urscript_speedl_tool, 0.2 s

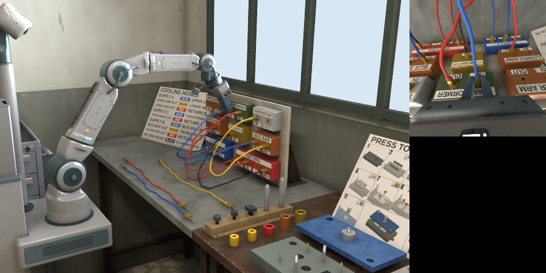R 95 345 1772, 44 86 26, -51 0 86, 15. Base. Camera 611, 0 25 97, 100 0 0

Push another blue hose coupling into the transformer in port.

speedl(in_tool([0.033, -0.001, -0.022, 0.00, 0.00, 0.00]), a=5)
rq_move(255)
set_base([0.000, 0.000, 0.00])
